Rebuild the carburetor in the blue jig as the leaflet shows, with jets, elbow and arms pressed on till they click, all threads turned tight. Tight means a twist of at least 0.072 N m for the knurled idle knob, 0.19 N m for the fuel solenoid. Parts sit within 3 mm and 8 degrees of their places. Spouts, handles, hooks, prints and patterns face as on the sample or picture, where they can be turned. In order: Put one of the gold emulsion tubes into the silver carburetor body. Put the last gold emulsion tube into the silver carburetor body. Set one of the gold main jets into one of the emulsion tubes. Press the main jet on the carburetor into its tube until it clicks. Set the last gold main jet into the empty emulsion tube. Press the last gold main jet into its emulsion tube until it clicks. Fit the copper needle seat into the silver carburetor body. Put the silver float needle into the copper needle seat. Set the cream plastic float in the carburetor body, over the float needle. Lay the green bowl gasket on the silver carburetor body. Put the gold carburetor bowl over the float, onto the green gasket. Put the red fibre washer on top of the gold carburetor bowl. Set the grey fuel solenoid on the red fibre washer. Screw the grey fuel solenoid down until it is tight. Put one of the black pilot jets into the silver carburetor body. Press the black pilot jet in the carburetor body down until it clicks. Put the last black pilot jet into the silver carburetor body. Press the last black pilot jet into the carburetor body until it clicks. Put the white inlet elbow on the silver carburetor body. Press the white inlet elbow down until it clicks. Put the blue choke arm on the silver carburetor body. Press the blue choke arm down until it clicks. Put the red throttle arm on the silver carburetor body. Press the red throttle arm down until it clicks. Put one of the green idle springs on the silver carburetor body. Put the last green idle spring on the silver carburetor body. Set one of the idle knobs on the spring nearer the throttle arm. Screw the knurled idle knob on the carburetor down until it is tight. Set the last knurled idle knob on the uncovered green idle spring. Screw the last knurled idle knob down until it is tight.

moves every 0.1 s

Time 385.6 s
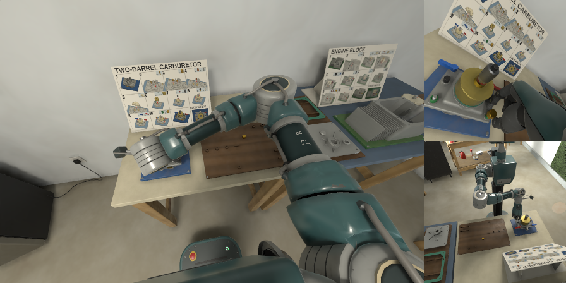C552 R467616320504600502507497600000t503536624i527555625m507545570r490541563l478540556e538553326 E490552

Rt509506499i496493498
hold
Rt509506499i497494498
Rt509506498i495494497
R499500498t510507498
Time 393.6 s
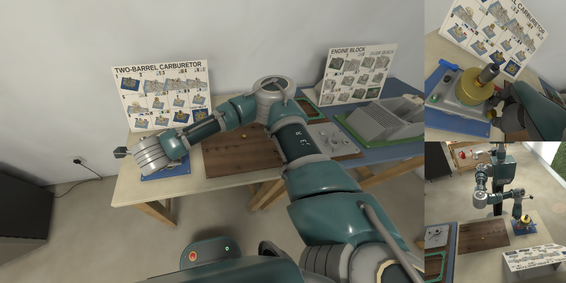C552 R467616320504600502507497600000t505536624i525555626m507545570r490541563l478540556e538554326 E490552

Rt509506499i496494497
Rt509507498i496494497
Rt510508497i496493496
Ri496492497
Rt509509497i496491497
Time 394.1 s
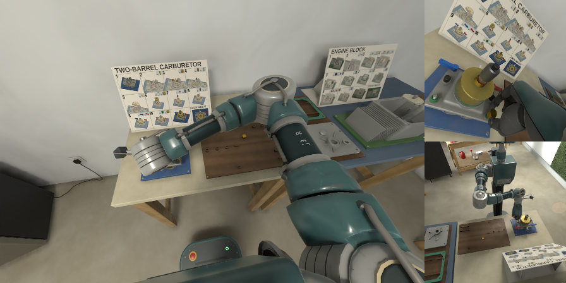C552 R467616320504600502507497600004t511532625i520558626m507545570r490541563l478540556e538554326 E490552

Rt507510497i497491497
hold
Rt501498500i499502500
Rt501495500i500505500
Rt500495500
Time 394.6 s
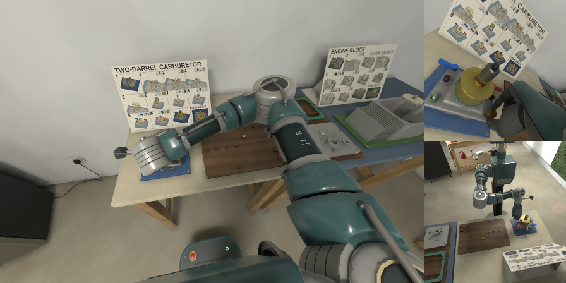C552 R467616320504600502507497600007t516531625i515560626m507545570r490541563l478540556e538554326 E490552

Rt495498500i505502500
Rt489502500i509499500
Rt487505500i512495500
Rt490507499i508494499
Rt497508499i502493499
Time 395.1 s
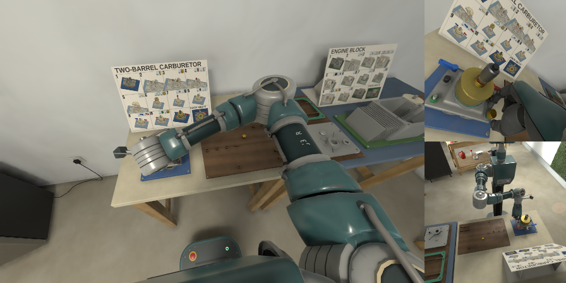C552 R467616320504600502507497600007t505530625i527560626m507545570r490541563l478540556e538554326 E490552

Rt505509499i497491498
Rt508510499i495490498
Rt509506500i496493499
Ri496494498
Rt508506499i496494497
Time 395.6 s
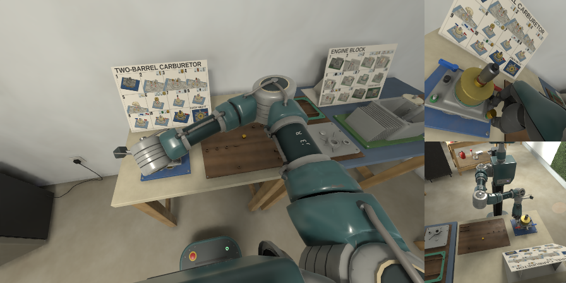C552 R467616320504600502507497600000t506535625i525555626m507545570r490541563l478540556e538554326 E490552

Rt509506498i496494497
Ri495494497
Rt510508497
Rt509509497i496492497
Rt508510497
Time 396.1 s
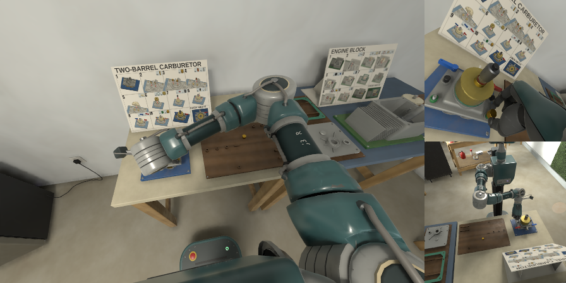C552 R467616320504600502507497600004t512532625i519558626m507545570r490541563l478540556e538554326 E490552

Rt507510497
Rt503499500i499501500
Rt502496500i498504500
Rt501496500i498505500
Rt497497499i502503499
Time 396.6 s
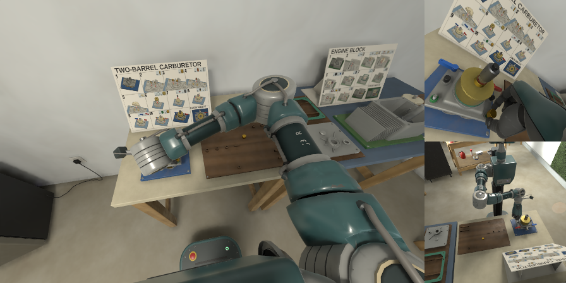C552 R467616320504600502507497600010t516529625i515562626m507545570r490541563l478540556e538554326 E490552

Rt491500500i508500500
Rt487504500i512497500
Rt488506500i511494500
Rt495507499i505493499
Rt502509499i498491498
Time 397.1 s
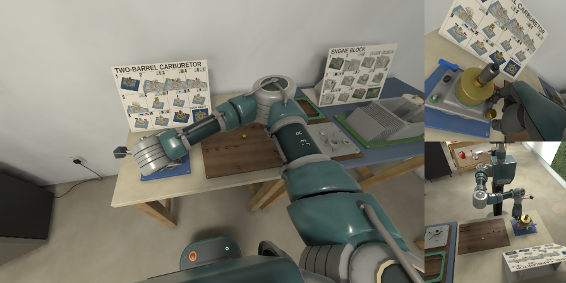C552 R467616320504600502507497600005t502532625i528559626m507545570r490541563l478540556e538554326 E490552

Rt508510499i495490498
Rt509507500i495493499
Ri496494498
Rt508506499
Rt508506498i496494497
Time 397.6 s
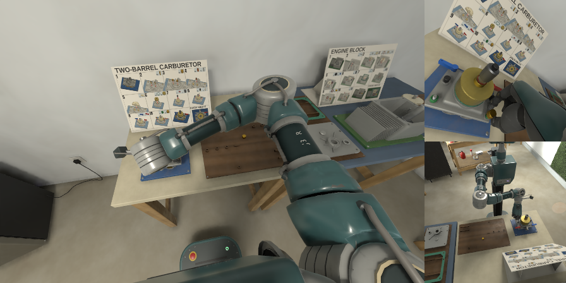C552 R467616320504600502507497600000t506535625i525555626m507545570r490541563l478540556e538554326 E490552

Rt509507498i495494497
Rt510507498i495493497
Rt510508497i496492497
Rt510509497i497491497
hold
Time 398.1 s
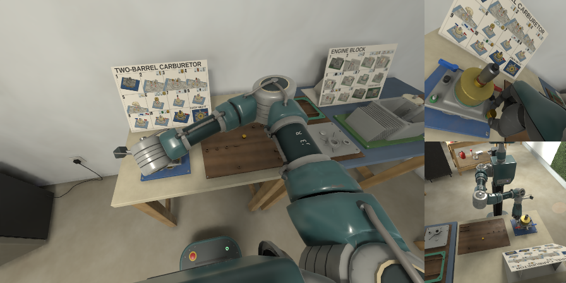C552 R467616320504600502507497600005t513532625i517559626m507545570r490541563l478540556e538554326 E490552

Rt504500500i498501500
Rt502498500i499503500
Rt501496500i499505500
Rt499496499i500503499
Rt494498500i506501500
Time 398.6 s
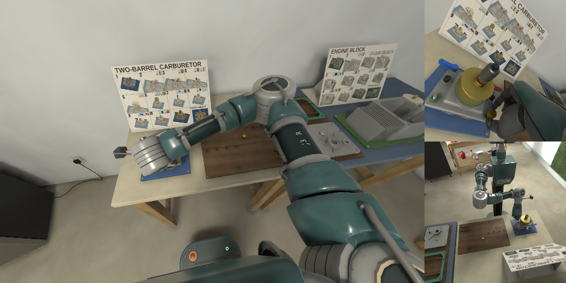C552 R467616320504600502507497600011t516528624i515563626m507545570r490541563l478540556e538554326 E490552

Rt489502500i511498500
Rt487506500i512495500
Rt491507500i507493500
Rt499508500i501492499
Rt506510499i496490498
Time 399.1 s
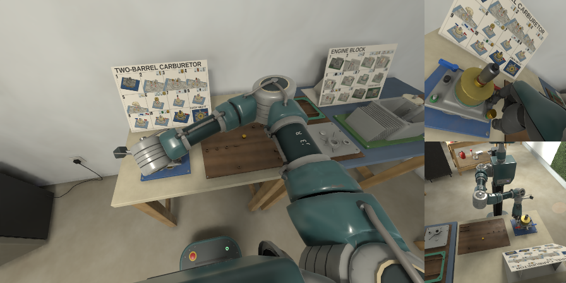C552 R467616320504600502507497600001t502534625i528556626m507545570r490541563l478540556e538554326 E490552

Rt509510498i495490497
Rt509506499i496494498
Ri496494498
Rt509506499i496494497
Rt509506498i495494497
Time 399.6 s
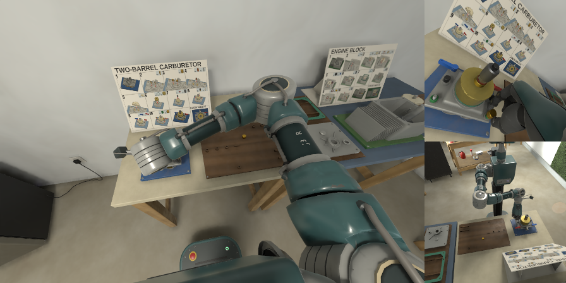C552 R467616320504600502507497600000t506535625i525556626m507545570r490541563l478540556e538554326 E490552

Rt510507498i495493497
Rt510508497i495493497
Rt509509497i496492497
hold
R499500499t506510497
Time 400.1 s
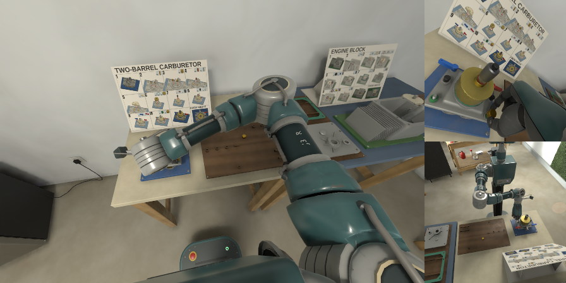C552 R467616320504600502507497600005t514532625i517559626m507545570r490541563l478540556e538554326 E490552

Rt502499500i498501500
Rt502496500i499505500
Rt501496500i499505500
Rt496497500i503503500
Rt490500500i508499500
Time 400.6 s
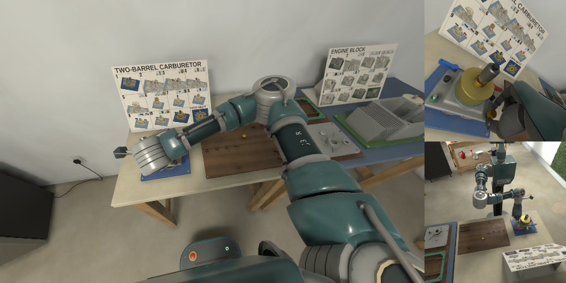C552 R467616320504600502507497600011t516528625i516564626m507545570r490541563l478540556e538554326 E490552

Rt487504500i512495500
Rt489506500i511494500
Rt496508499i504493499
Rt503510499i497491498
Rt508511499i494489497
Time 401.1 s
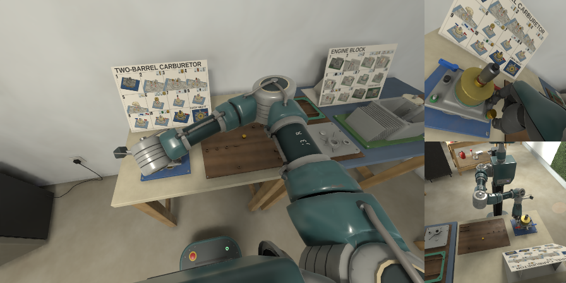C552 R467616320504600502507497600000t503536624i527555626m507545570r490541563l478540556e538554326 E490552

Rt509506499i495493498
hold
Rt509505499i497494498
Ri496494497
Rt510507498i496494497
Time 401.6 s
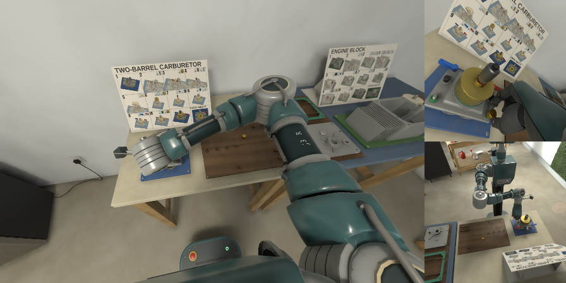C552 R467616320504600502507497600000t506535624i524555626m507545570r490541563l478540556e538554326 E490552

Rt510507498i495494497
Rt511508497i496493497
Ri496492497
Rt510510497
Rt506509497i499492497
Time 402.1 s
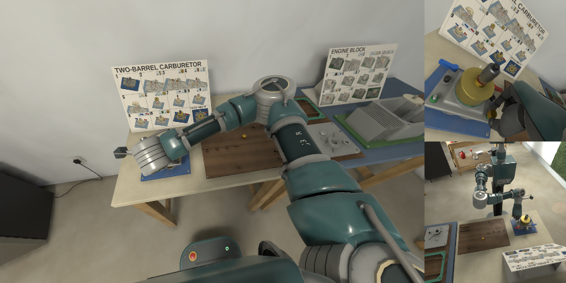C552 R467616320504600502507497600004t511532624i516558626m507545570r490541563l478540556e538554326 E490552

Rt506504499i500497499
Rt505497500i499503500
Rt506495500i499505500
Rt503496500
hold
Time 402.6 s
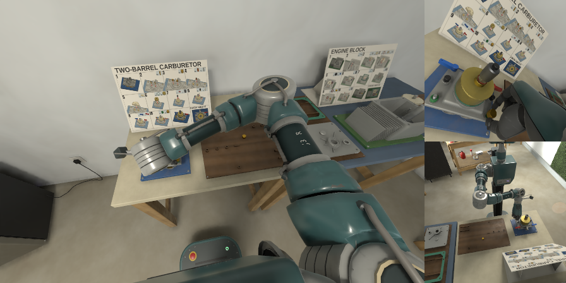C552 R467616320504600502507497600010t516528624i515562626m507545570r490541563l478540556e538554326 E490552

Rt499499500
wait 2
Rt500501500i500501500m499500502r500500502l500500502
Rt499501500i500502499
Ri500496499m499499503r500499503l501499503
R500500499499500501500t499505500i500494500m500499502
R500501499498500503500i500496500
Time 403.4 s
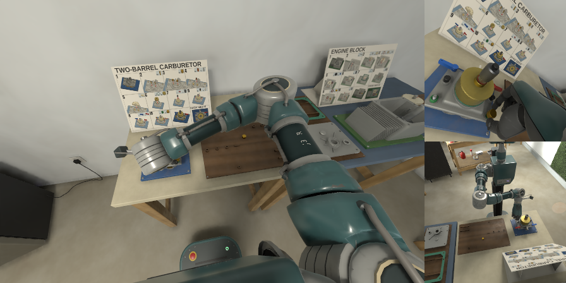C552 R467616321503600501507499600008t515530624i515561626m506544574r490540566l479539559e539554326 E490552

R500500499498500503500t500504500i500499500
R500500499i501495498
Rt502514495i503483494m500500498r500500498l500500498
R499500499500501500500t503525490i505473488m500500497r500500497
R499500498500506500500t504529488i506470486m500500497l501500497
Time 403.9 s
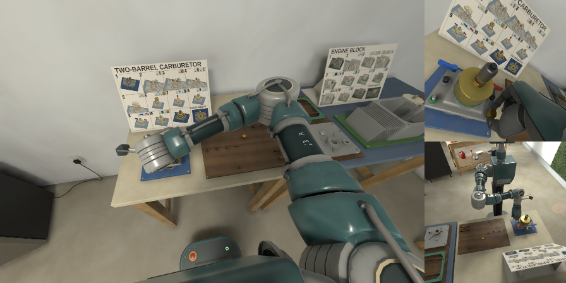C552 R467617320501600500509500600004t515532624i516558625m506544572r490540564l479539558e540555326 E490552

R499499498500512500500t503529488m500500497r500500497e489497500
R499499498500516500500m500500497r500500497l501500498e484489500
R498500498500517500500t504528488m500500497r500500497l500500498
R498500498500517500500m500500497r500500497l500500498
R499499498500517500500
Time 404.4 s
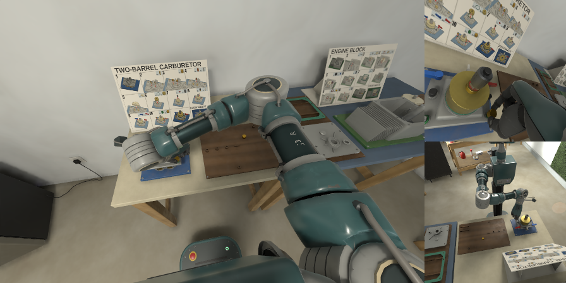C552 R467617320501600500534500594003t513533624i516558625m506544568r491540560l479540555e534554325 E490552

R499499498500517500500m500500497r500501497l500501498
R499499498500516500500
R499499497500511500500t508528488m500500497l500501498
R499499497500505500500t509528488m500500497r499501498
hold
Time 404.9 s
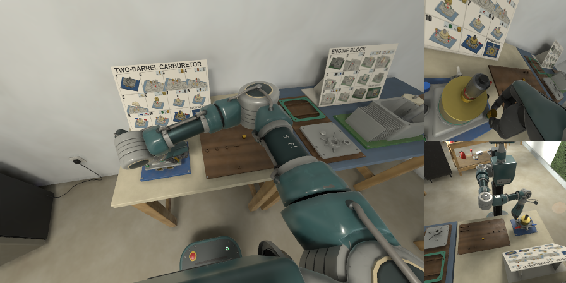C552 R467617320501600500555500584003t511533623i516558625m507544564r490541557l479541552e530557325 E490552

Rt510527488m500501499r499501499l500501499
R499499498
hold
Rt510527488i505473486r500502499
R499499498500502500500
R499499498500505500500e498499500
Re498497500
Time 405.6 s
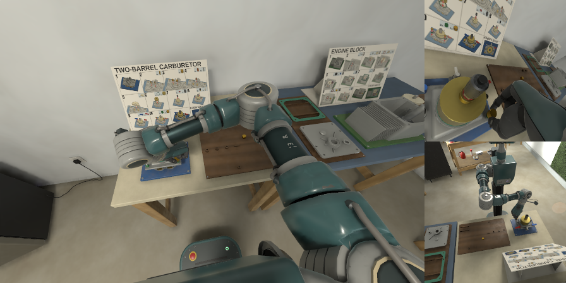C552 R467617320501600500558499581003t512533623i518557625m507545563r490543556l478542551e529557325 E490552

R498499498500502500500t511528488i504473486
hold
hold
R498499498500503501500
R498499498500505501500e498496500
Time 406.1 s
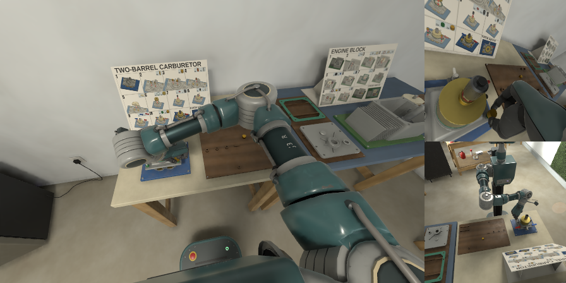C552 R467617320500600500561500579003t512533623i516558625m507545563r490543556l478542551e528557325 E490552

R498499498499504500500
Rt513528488i505473487
hold
hold
R499500499500500500500
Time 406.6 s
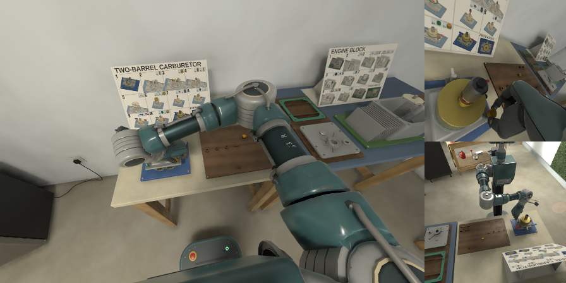C552 R467617320501600500563500578004t513533623i516558625m507545563r490543556l478542551e527556325 E490552

hold
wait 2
Rt508518494i503483493
R498499499t501503499i500497499e499495500
Rt500499500i500501500e499493500
Rt501499500i500501500
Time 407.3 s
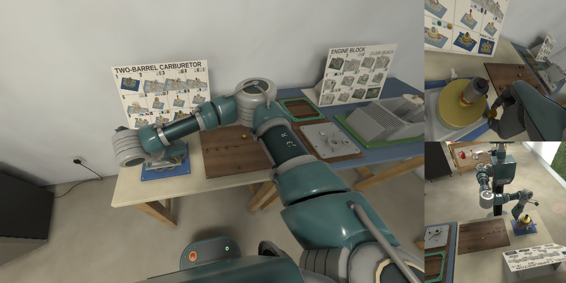C552 R467617320501600500563500578006t513531624i516560626m507545563r490543556l478542551e527555325 E490552

Rt501498500i500501500
R499500498t501498500i500501500
Rt500495500i499506499m500499503r500498502l500499502
Rt501496500i499507499r500499504l500499503
Rt501498501m500499507r500498507l501498506
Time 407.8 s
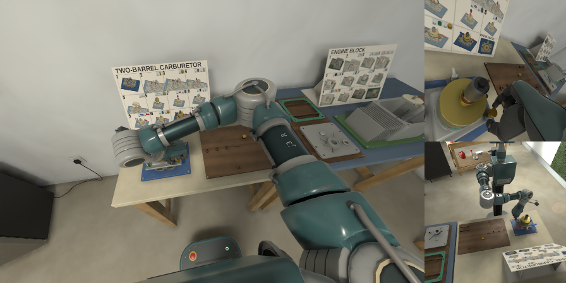C552 R467617320501600500563500577014t514526624i515567625m507544566r490542559l478541553e527555325 E490552

Ri500502501m500500505
Rm500500503r500500504l500500503
Rm500500502r500500502l500500502
Rm500500502r500500502l500500502
hold
R500498499m500500502r500500501
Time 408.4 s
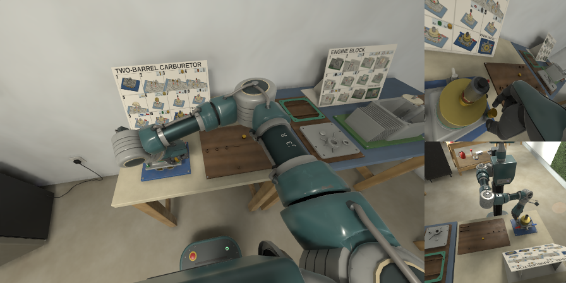C552 R467617320501600500563500577014t515527625i515568626m507544571r490541565l478540559e527555325 E490552

R500494499m499500502r500499501
R502488500500498500500l501499501
R506482503500494500500m500500502
R515480508500490500500
R528487515500486500500
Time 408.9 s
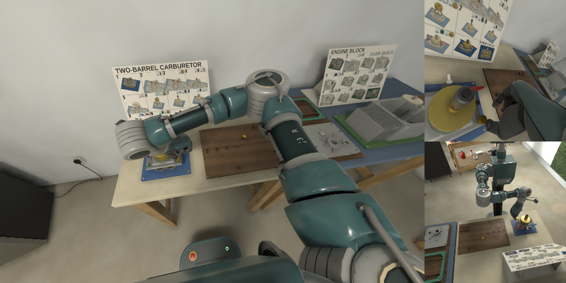C552 R472610323501600500554500584014t515527625i516568626m506544574r490540566l479539560e533550326 E490552

R538496520500483500500e556485500
R542503522501482500500e562489496
R542506522501482500500e564494491
R541508522500482500500e564498486
R540509522500483500500e562501481
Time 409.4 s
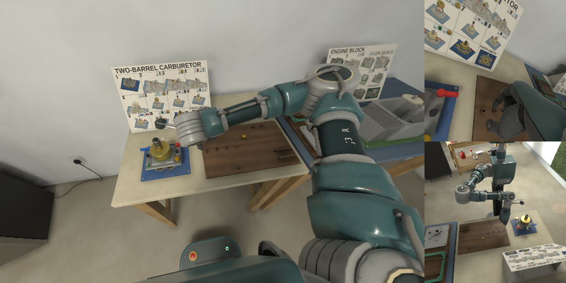C552 R494613335500600499524501597014t515527625i516568626m506544574r490540566l479539560e564546322 E490552

R541509522500483499500e560501476
R541508522501482499500e558502471
R541507522501482500500e554504467
R541508521500482500500e551504464
R541508522500482500500e543504464
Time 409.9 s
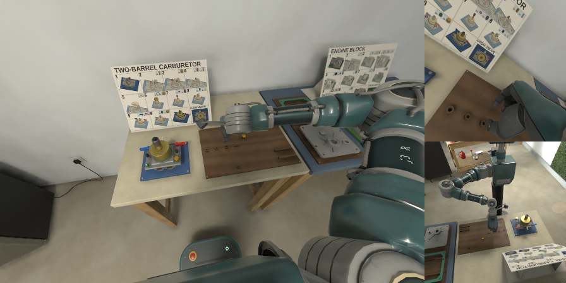C552 R516617348500600499491501600014t515527625i516568626m506544574r490540566l479539560e594546307 E490552

R541509522500482500500e538505464
R541509521501483499500e530505468
R539509520501483499500
R534509517500482500500
R526509514500483500500
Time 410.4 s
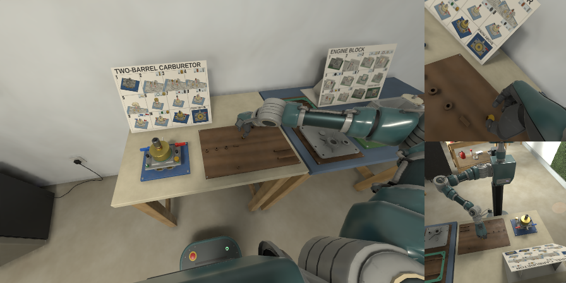C552 R536623359500600499460501592014t515527625i516568626m506544574r490540566l479539560e609549291 E490552

R516508509501486500500
R508507504501490500500
R502505501
R500502499
hold
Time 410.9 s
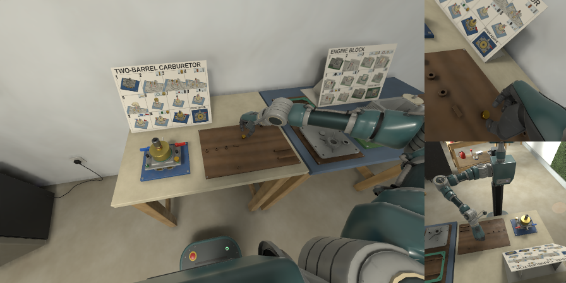C552 R539626361500600500449500586014t515527625i516568626m506544574r490540566l479539560e610549289 E490552

hold
hold
R497506498500499499500
R496512498
R497513498500500500500
R498511498
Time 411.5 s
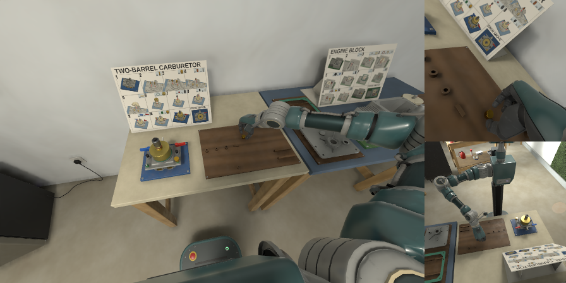C552 R538629361501600500449501586014t515527625i516568626m506544574r490540566l479539560e610551290 E490552

R499507499
hold
hold
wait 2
R499500499t501506500i500494500
hold
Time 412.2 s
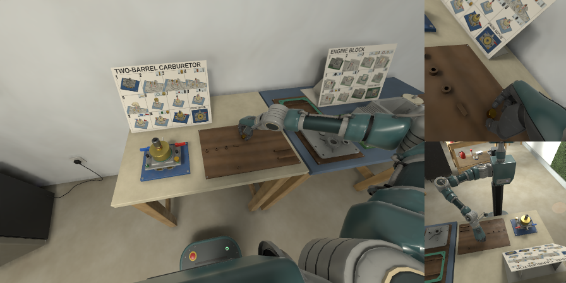C552 R538632361500600500449500586012t515528625i516567626m506544574r490540566l479539560e609551291 E490552

Rt500505500i500493500
Rt500505500i501493500
Rt500501499i500497499
Rt501506498i501494498m500500499r500500499l500501499
Rt501510497i501491497m500500497r500500497l501500497
